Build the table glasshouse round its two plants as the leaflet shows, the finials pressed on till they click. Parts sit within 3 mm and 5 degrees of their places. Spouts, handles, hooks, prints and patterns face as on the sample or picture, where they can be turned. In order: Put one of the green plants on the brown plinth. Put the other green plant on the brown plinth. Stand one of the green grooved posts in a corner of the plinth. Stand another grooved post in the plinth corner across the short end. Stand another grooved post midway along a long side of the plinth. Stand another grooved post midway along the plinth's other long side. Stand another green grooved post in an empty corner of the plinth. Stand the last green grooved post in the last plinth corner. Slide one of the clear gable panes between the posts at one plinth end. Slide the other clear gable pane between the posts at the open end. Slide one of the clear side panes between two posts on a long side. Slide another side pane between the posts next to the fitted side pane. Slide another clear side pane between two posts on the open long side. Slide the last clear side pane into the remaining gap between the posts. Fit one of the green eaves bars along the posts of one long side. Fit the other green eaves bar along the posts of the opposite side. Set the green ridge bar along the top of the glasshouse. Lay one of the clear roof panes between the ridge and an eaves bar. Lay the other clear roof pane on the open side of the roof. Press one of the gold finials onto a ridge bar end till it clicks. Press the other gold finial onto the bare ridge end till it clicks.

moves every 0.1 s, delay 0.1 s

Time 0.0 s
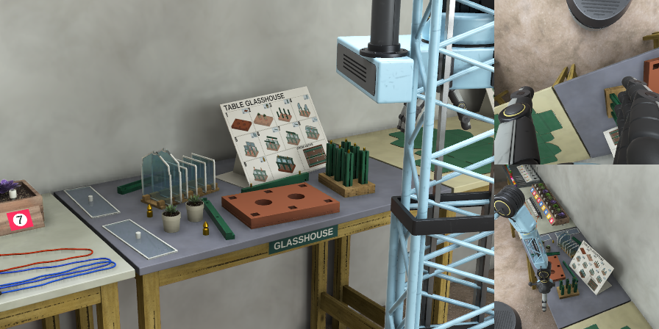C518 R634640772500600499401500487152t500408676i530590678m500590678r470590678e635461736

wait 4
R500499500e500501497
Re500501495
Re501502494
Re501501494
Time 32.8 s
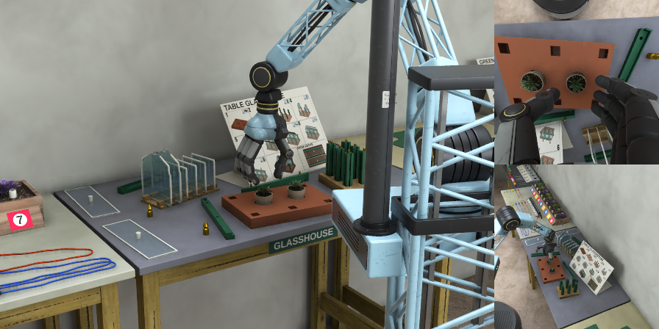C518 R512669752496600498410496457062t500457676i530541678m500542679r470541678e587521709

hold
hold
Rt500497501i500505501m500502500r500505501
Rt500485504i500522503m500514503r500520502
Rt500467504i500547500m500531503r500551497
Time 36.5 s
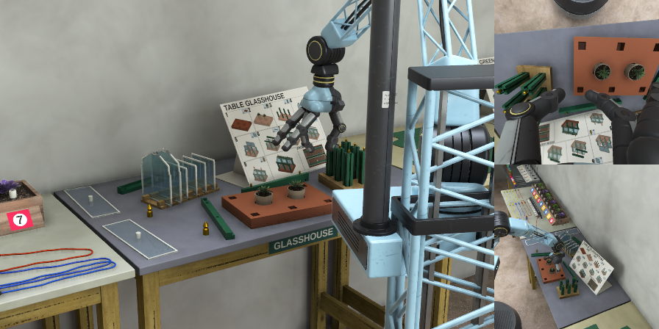C518 R554656776496600499409496460035t500466676i530625657m500525678r470625657e611516705

R520495512t500505500i500501499m500502500
R520496511500501499500m500504501r500501499
R520497511t500501500m500501500
R520496511t500502499i500498502m500495498r500500499
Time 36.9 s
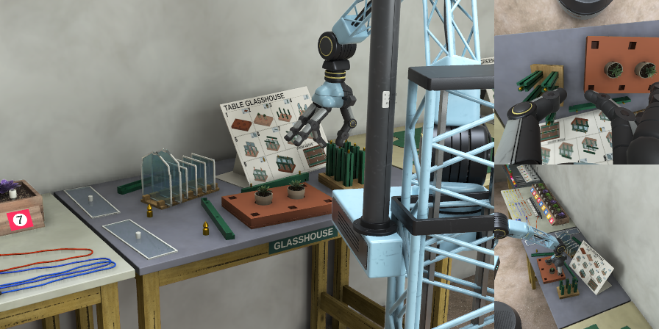C518 R562654781497600499408497460032t500470676i530625656m500525678r470623658e615516705

R519497510t500501500i500500501m500501500r500502498
R517499509m500499500
R515500509500501500500t500504499i500497503m500495499r500502498
R513501508t500508498i500493506m500488496r500497503
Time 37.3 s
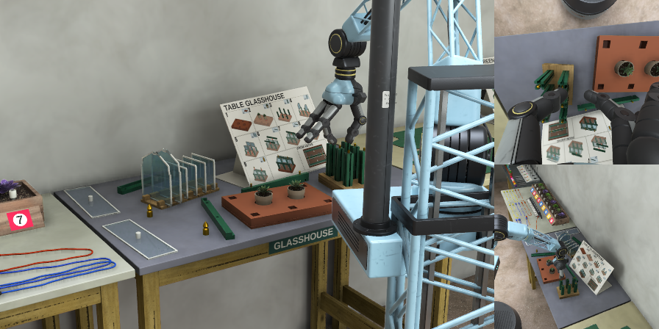C518 R570653786497600499408497461029t500471675i530625657m500524677r470621660e618516705

R512502506t500501501i500501499m500503501r500505496
R510503506r500505496
R507504505
R504504502
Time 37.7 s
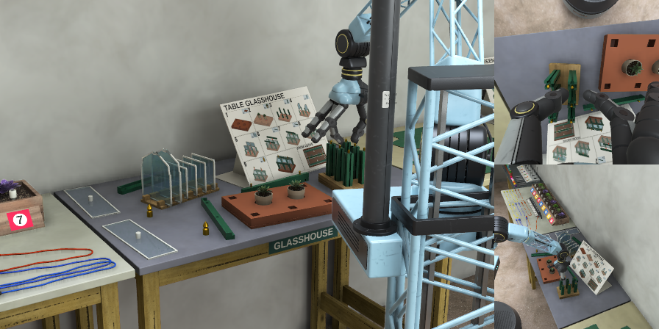C518 R574654789497600499408496461027t500473676i530624658m500523678r470624657e620517706

R502504501t500499500r500501499
R502504500
R502503501
R501501500
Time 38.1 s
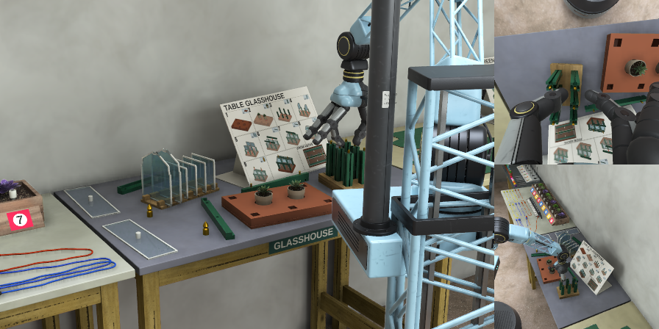C518 R576656789497600499408497461030t500472676i530625657m500525678r470623659e621518708

hold
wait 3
R500503500
R500508500
R499513500
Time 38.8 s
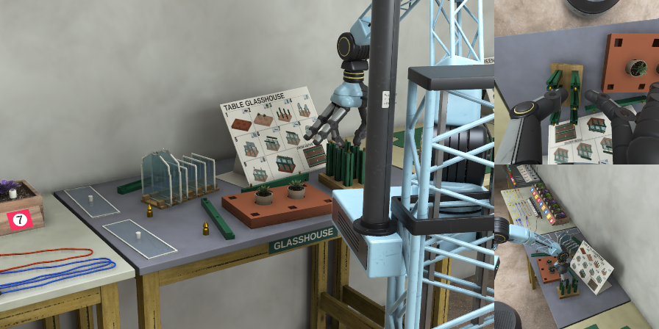C518 R576656789497600499408497461030t500472676i530625657m500525678r470623659e621518708

R499515500
R500516500
R501515499
R500511500
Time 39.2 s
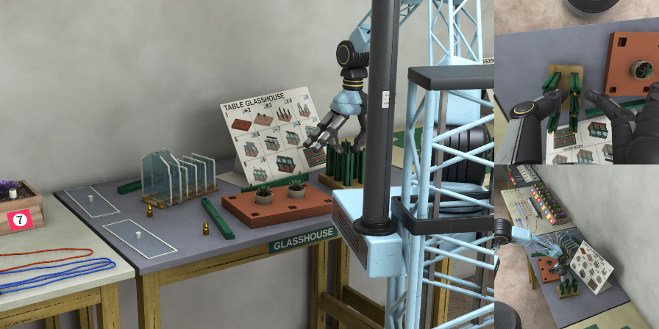C518 R575662789497600499408497461030t500472676i530625657m500525678r470623659e621521711

R500507500
R500504500
hold
hold
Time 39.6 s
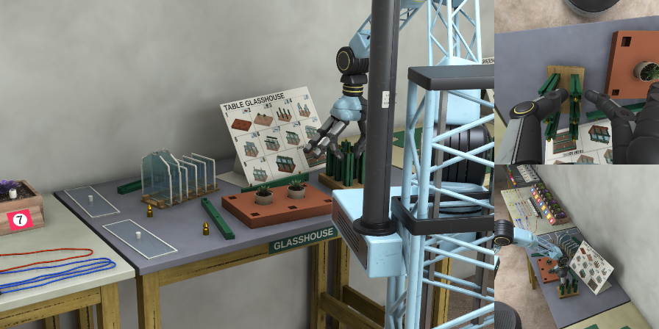C518 R575666789497600499408497461030t500472676i530625657m500525678r470623659e620522713

hold
Rt500504500m500496500
Rt500507500m500495500
Rt500505500m500495500
Rt500505500m500495500
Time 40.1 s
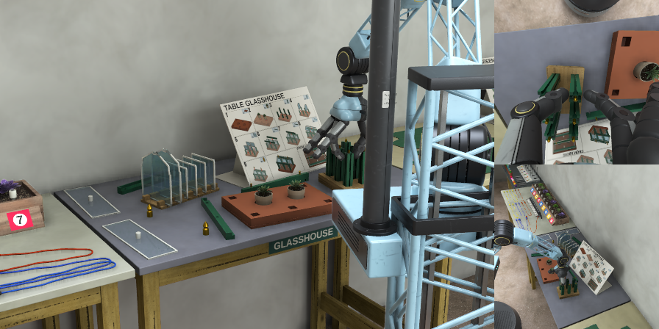C518 R575666789497600499408497461024t500475676i530625657m500523678r470623659e620522713

Rt500505500m500495500
Rt500506498i500499500m500491497r500501499
Rt500518492i500496503m500473487r500498501
Rt500528485i500493506m500457474r500495504
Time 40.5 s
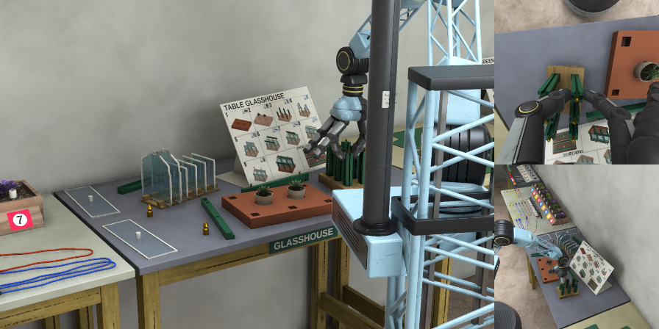C518 R575666789497600499408497461017t500479676i530623658m500519678r470623659e620522713

R500497500t500529485i500492506m500456473r500492506
R500492500t500531484i500492506m500453471r500494505
R500486499t500531484i500492506m500452470r500496503
R499480497i500492505r500498501
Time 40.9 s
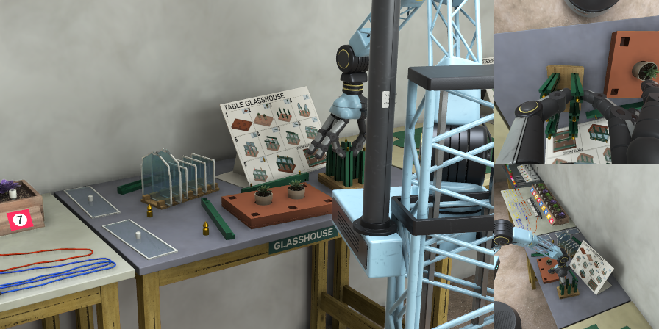C518 R575664789497600499408497461014t500481675i530614665m500518677r470611669e620522712

R494478488499500500500i500492505
R485483473i500492505r500498501
R478490461500499501500i500492505r500495503
R475495456500499501500i500492505r500494503
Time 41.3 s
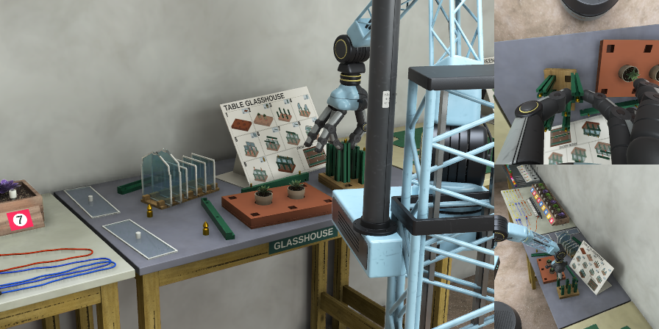C518 R571656781497600498408496461013t500481675i530605671m500518677r470608670e619516705

R474497455i500492504r500495503
R473499455499499501500r500496502
R470499456r500495502
R468499458499499501500
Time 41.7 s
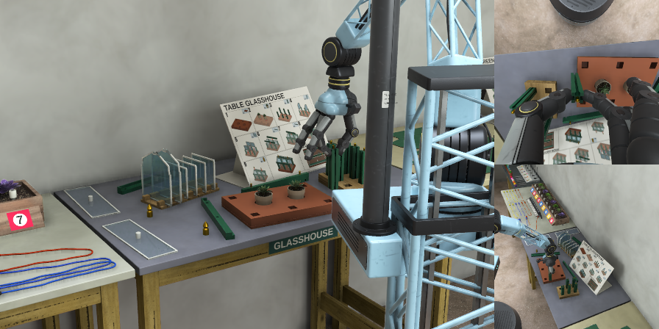C518 R560655762496600498409495460013t500481675i530596676m500518677r470602673e614510694

R464499462i500498501r500496502
R461500466499499501500r500496502
R457500469
R455499473499499501500
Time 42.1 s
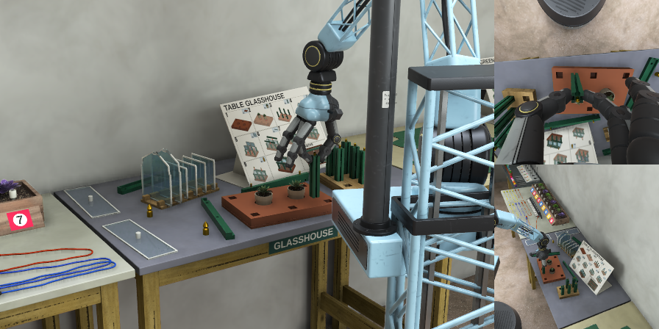C518 R545655746495600498409495459013t500481675i530595676m500518677r470596676e607506688

R453499477
R452500480499499501500
R452501482499498501500
R453501484
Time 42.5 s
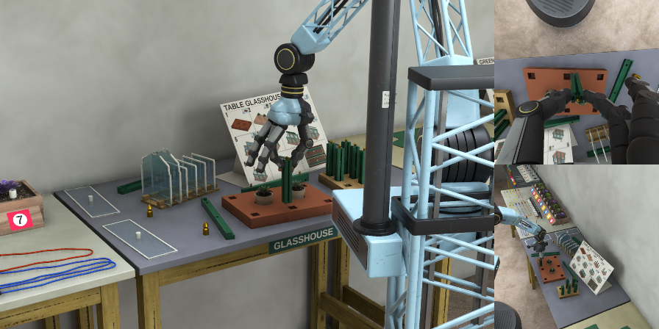C518 R525655736495600497410494458013t500481675i530594677m500518677r470595676e599507689

R459502486500499501500e483508512
R467504488
R478505492
R486505495
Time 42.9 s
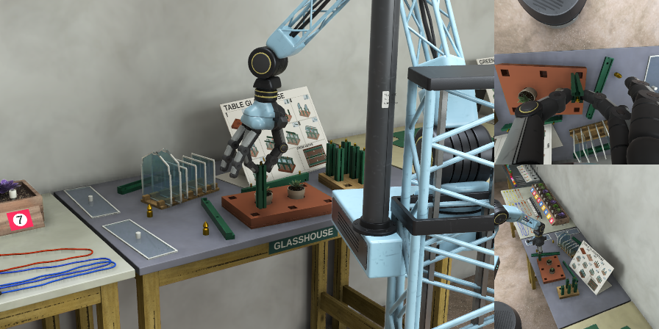C518 R509656730494600497410494456013t500481675i530594677m500518677r470595676e591511693

R494504497
hold
R500500500500500501500
hold
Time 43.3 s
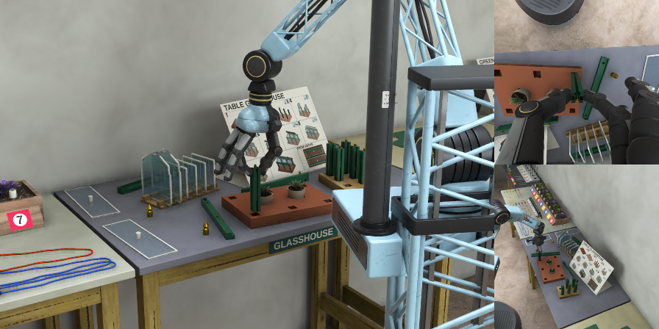C518 R506658729494600497410493456013t500481675i530594677m500518677r470595676e588512695

hold
hold
R500502500
R500504501
R500506501
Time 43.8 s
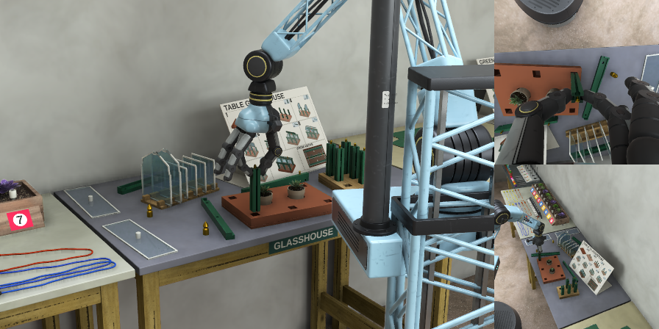C518 R506658729493600497410493456013t500481675i530594677m500518677r470595676e588512695

R500506500
R501506500
R501506500
R501507500
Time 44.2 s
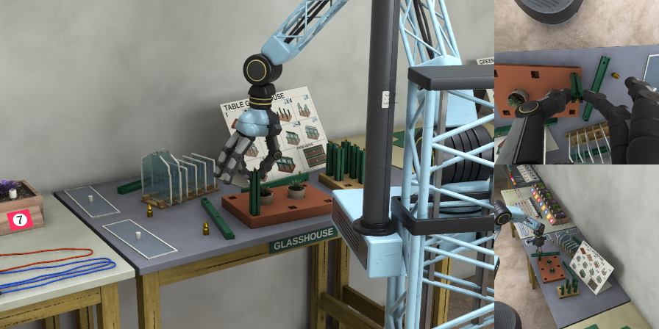C518 R506661729493600497410493456013t500481675i530594677m500518677r470595676e587513697

R500509500
R500511500
R500512500
R500513500
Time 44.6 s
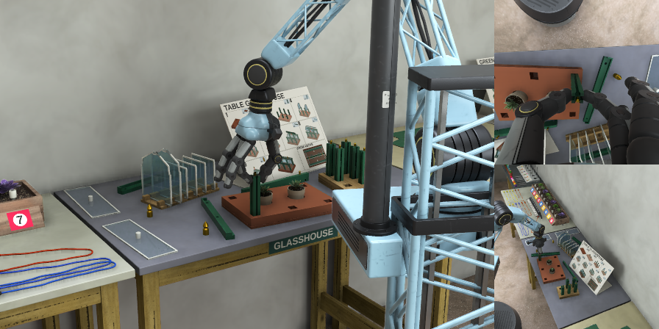C518 R506664729493600497410493457013t500481675i530594677m500518677r470595676e586514698

R500513500
R501512500
R501510500
R501511501
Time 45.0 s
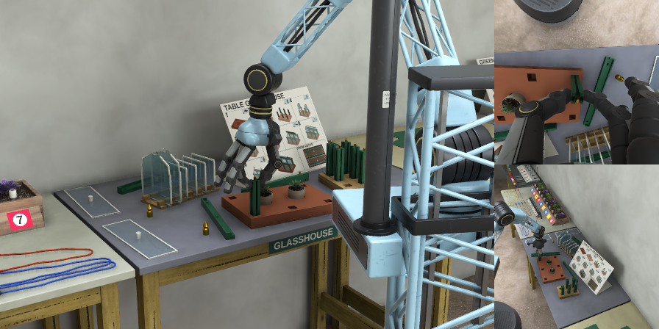C518 R506667729493600497410493456013t500482674i530594677m500518677r470595676e585515700

hold
hold
R500506500t500523489m500462480
R500502500t500508497m500486495
R500501500t500499500m500499500
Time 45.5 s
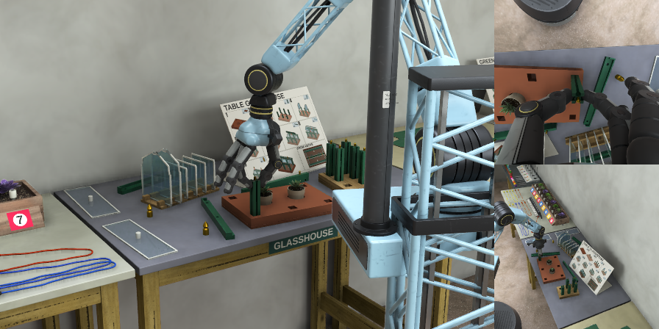C518 R506667729493600497410492456014t500482674i530594677m500519677r470595676e585515700

R500501500m500499500
R500496500m500499500
R500489500t500500499m500500499
R502476501t500498499m500501499
R506468505t500496499m500503499
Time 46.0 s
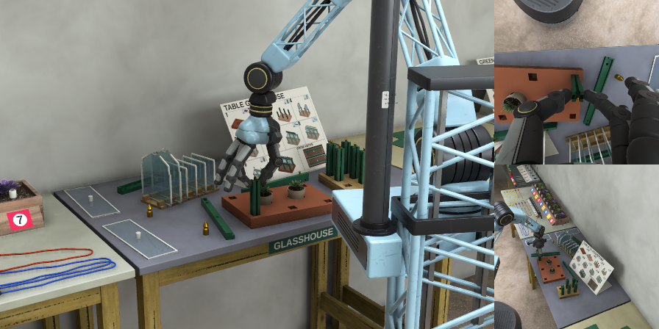C518 R506665729493600497410493457019t500480674i530594677m500521678r470595676e586514699

R521475517500501500500t500496501i500509496m500504500r500509496
R537489528t500496502i500517491m500503501r500517491
R545498534t500496502i500523486r500517490
R546499535i500519487r500514491
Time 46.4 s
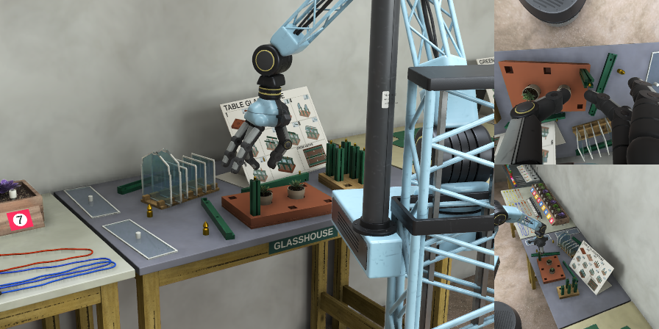C518 R514655736493600497410493457025t500476674i530603673m500524677r470603673e594510694

R545500535500501499500r500512491
R545500535t500498500i500507494r500510491
R545500535500501500500i500504496r500506495
R545499534500501500500i500503497r500505496
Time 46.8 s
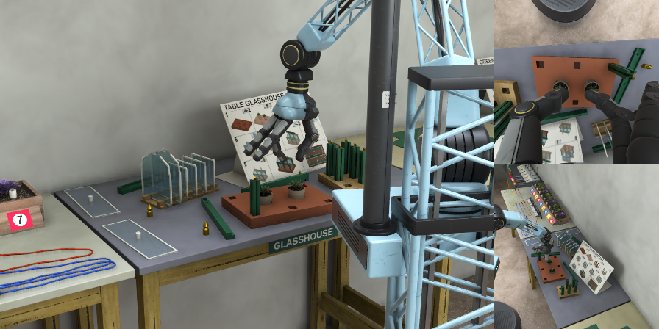C518 R533655751493600497410492458028t500473676i530621660m500525678r470619662e604511696

R546499534i500503497
R545500534i500505496r500504496
R545500535
R545500535500501499500i500503497
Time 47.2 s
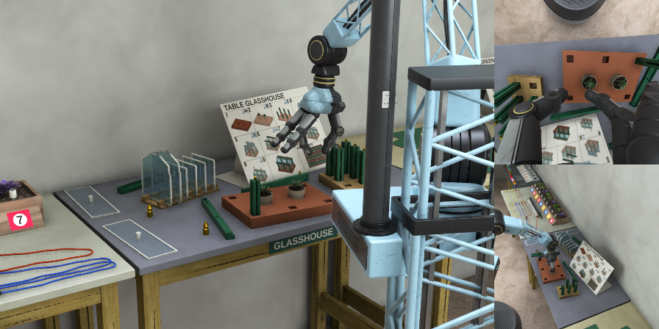C518 R552654766493600496409492458029t500472676i530622660m500525678r470622659e614512699

R545500534r500505496
R545499534501501500500
R544499533501501500500r500503497
R542500532
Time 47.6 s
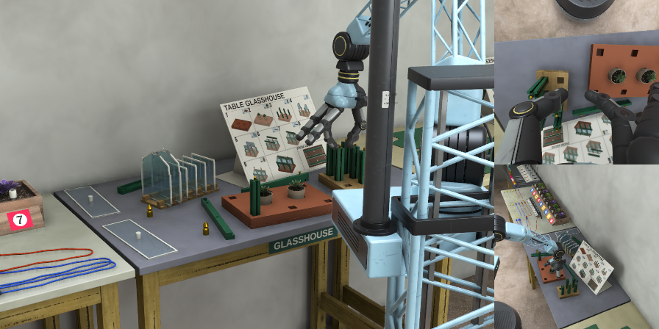C518 R571654781493600496409492459030t500472676i530625657m500525678r470624657e622516704

R535503527500501499500
R527504521
R516506512
R508507506
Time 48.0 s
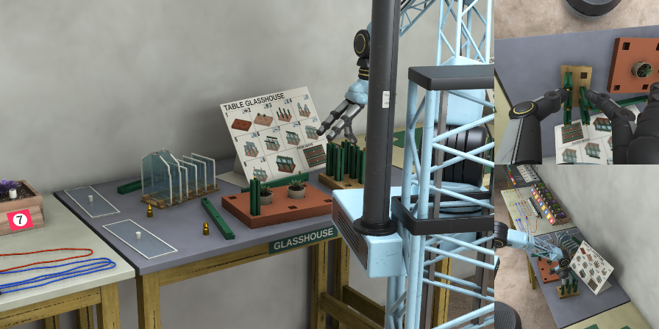C518 R586655793493600496409492460030t500472676i530625657m500525678r470625657e629520709

R503505502
hold
hold
hold
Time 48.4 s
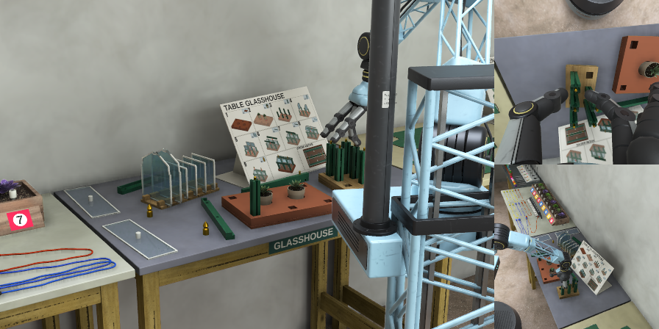C518 R588657795493600496408492460030t500472676i530625657m500525678r470625657e630522710

hold
R500506500
R500512500500499500500
R501518501500498500500
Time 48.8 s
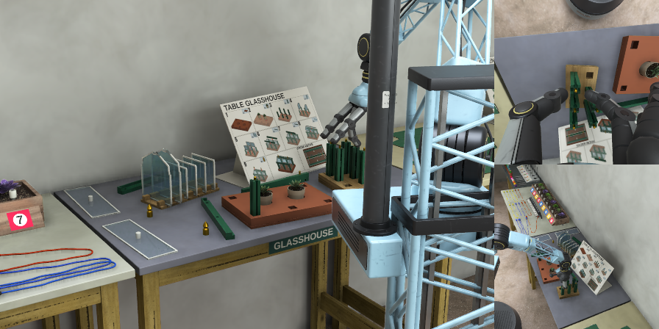C518 R588659795493600496409492460030t500472676i530625657m500525678r470625657e630522711

R501519501
R500517500
R500512499
R500506499
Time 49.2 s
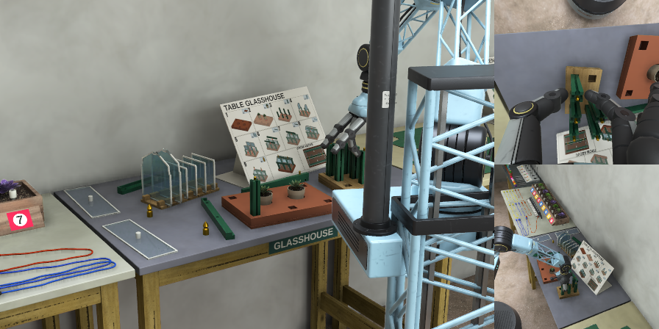C518 R589666795493600496409492459030t500472676i530625657m500525678r470625657e630525715

hold
hold
hold
Rt500503500m500496500
Rt500506500m500495500
